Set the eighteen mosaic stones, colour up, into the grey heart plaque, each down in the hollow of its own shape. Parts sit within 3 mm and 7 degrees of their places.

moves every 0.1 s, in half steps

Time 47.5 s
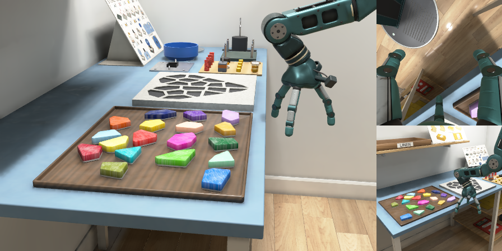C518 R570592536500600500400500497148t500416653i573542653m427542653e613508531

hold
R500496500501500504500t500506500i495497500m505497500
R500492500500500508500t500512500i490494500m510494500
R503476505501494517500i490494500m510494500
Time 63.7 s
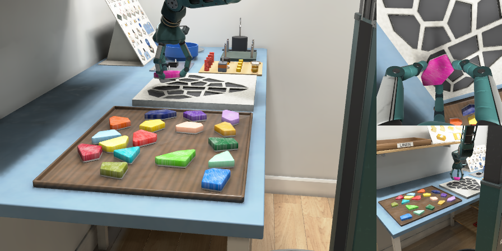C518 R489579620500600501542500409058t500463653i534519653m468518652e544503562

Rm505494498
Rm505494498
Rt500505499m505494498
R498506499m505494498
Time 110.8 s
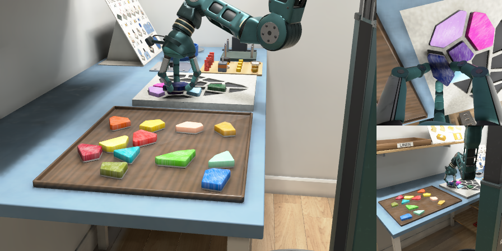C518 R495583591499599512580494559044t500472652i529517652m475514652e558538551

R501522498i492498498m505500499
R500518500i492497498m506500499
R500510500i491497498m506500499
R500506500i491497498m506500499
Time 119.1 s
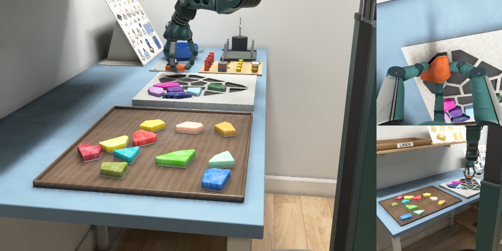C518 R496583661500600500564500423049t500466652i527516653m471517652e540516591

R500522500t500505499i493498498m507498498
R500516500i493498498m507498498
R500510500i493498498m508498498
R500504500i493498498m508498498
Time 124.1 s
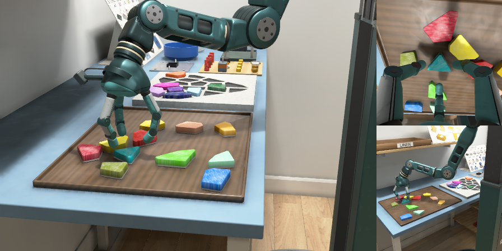C518 R468582484500600500561500579063t500460653i534520652m465520653e538532525

R498514501500498500500t500505500i496497500m505497500
R498528501500496500500
R498534501t500505500
R498532499t500505500i496498500m505497500
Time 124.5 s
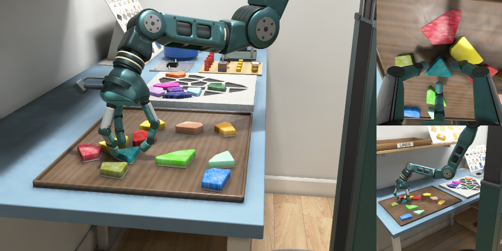C518 R467588484500600500560500580053t500465653i531518652m470517653e538532525

R500526500t500505500i496498500m505497500
R500516500t500505500i496498500m505497500
Rt500505500i496498500m505497500
Rt500505500i496498500m505497500
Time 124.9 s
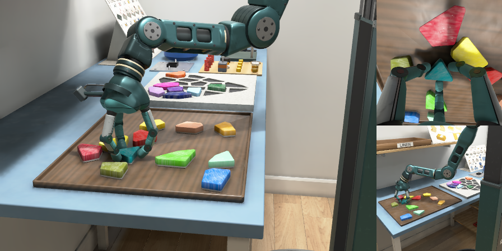C518 R467590484500600500560500580041t500471652i526515652m476514653e538532525

R500502500t500505500i496498500m505497500
Rt500505500i496498500m505497500
Rt500501500i496498500m501500500
Rt500501500i499500500m502499499
Rt500504498i496497498m506496497
Rt500506498i495497498m508495497
Rt500505498i496498498m506496497
Rm506497498
hold
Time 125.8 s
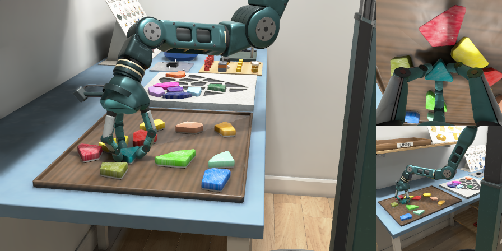C518 R467591484500600500560500580034t500475652i523513652m478512653e538532525

R500498500
R500488500
R499476502
R501464504
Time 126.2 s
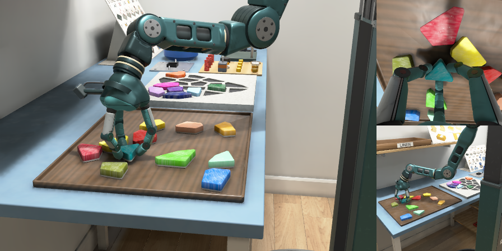C518 R467588484500600500560500580034t500475652i523513652m478512653e538532525

R500458513
R499458539499504502500i495497499
R499464571499508502500t500505498i495497498m507496497
R504472604501512502500i494497498m508495497
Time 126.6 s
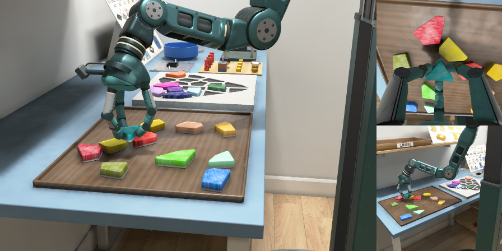C518 R467580493499600500562501578034t500475652i522513652m478512653e540534529

R510480626501516502500
R519488637501520504500
R525492639503522505500
R532494637503522503500
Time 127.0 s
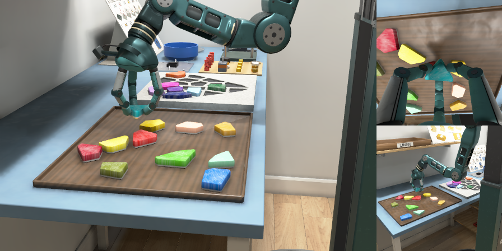C518 R470577521495600500572503569034t500475652i522513652m479512653e549537538

R539496635503524503500
R545498633503526503500
R552500631503528503500
R560500627505530504500
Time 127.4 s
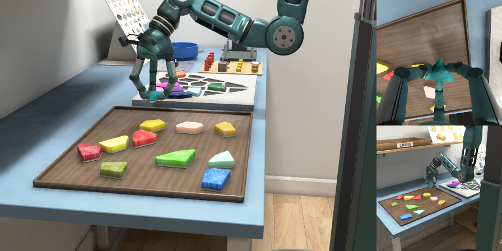C518 R480576550493600502584505554034t500475652i522513652m479512653e560539542

R567502625506530502500
R572502622506532502500
R575504619505534504500
R582506615505534504500
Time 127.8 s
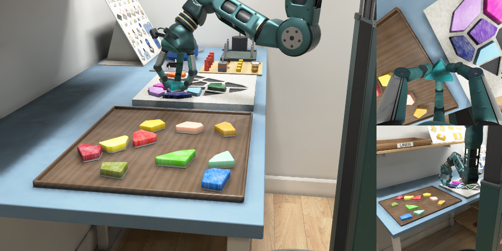C518 R495576576491599507594507533034t500475652i522513652m479512653e568540541

R588506610506534502500
R591508601506534500500
R587508587504532501500
R566506564504524501500
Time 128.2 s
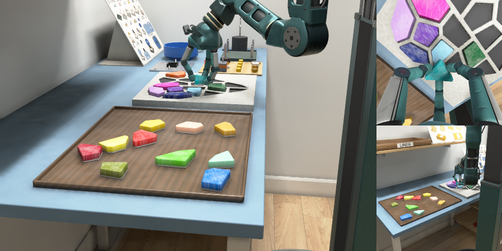C518 R514578598491599511599508509034t500475652i522513652m479512653e570540539

R544504541504514499500
R521502519
R506502506501502498500
hold
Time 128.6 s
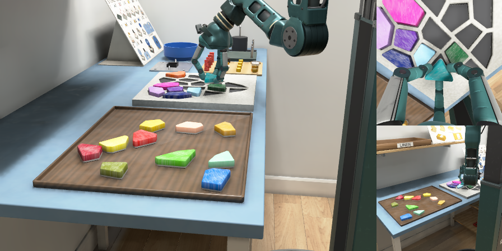C518 R520578603491599513600508503034t500475652i522513652m479512653e570540538

hold
hold
R500510500502504501500
R501522498502506501500
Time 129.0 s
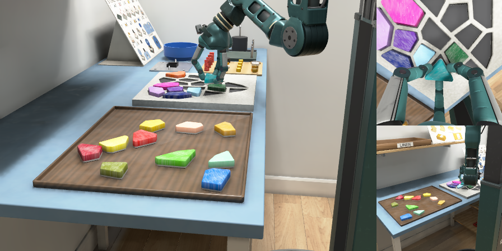C518 R520579603492599514600508502034t500475652i522513652m479512653e571540538

R501528498
R500528500500502500500
R500522500
R500518500
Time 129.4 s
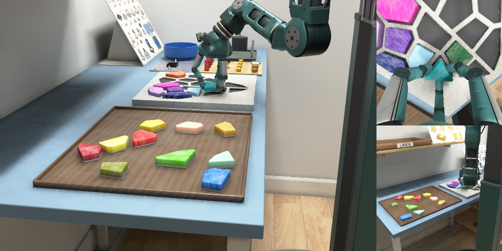C518 R520585603492599514600508500034t500475652i522513652m479512653e571540536

R500512500
R500506500
R500502500
hold
hold
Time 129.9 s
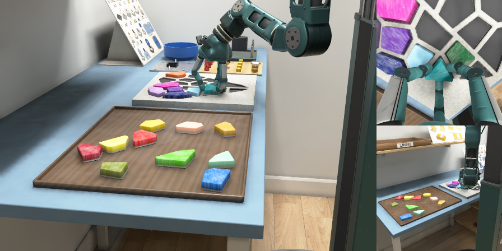C518 R520587603492599514600508500034t500475652i522513652m479512653e571539536

Rt500503499i497498499m503497499
R500500500500498500500t500501500i499500500m500500501
Rt500499500i501501500m499501500
Rt500498500i502501500m498501500
R500498500t500498500i502501500m498501500
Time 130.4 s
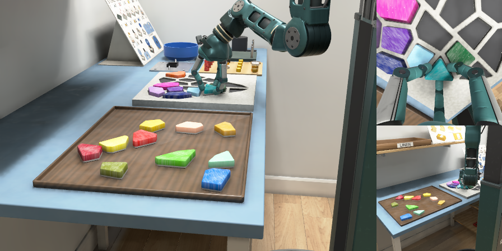C518 R520587603492599514600508501037t500473653i524514653m478513653e571540536

R501494498t500497500i502501500m497502500
R497486497500498500500t500492500i507504500m491505500
R490480491500496500500t500489500i510506500m489506500
R471472472498486499500i508505500
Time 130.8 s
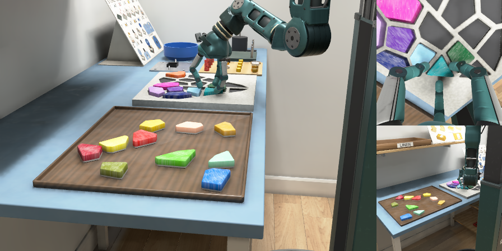C518 R519584602492599514600508502051t500466653i529517653m471517653e571540537

R449470447499474498500
R429472416497462497500
R418476392497452497500
R423484376497448497500
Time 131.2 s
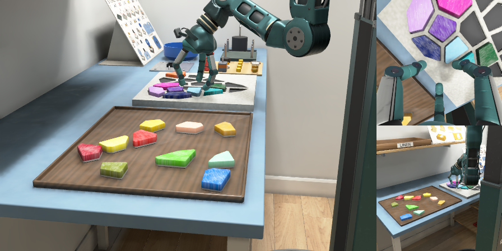C518 R505578585491599511596506528062t500461653i534520653m466520653e571540538

R434490367494448498500
R446494360494448498500
R457496358495446496500
R471498353495446496500
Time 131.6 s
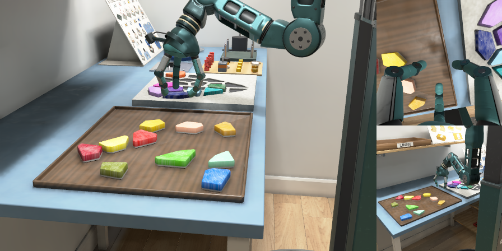C518 R493576556491599505578504563062t500461653i534520653m466520653e570540540

R485500351495446496500
R500500349497446495500
R512502351497446495500
R526504353497446495500
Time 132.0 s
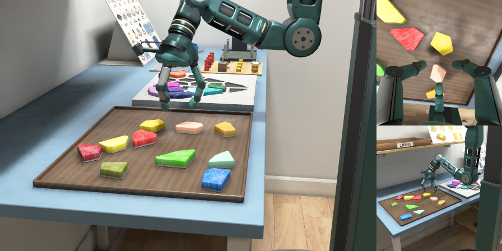C518 R492576524494600502547502588062t500461653i534520653m466520653e567540540

R540504355497448495500
R553506359497448495500
R563510367497448495500
R573516378499450496500
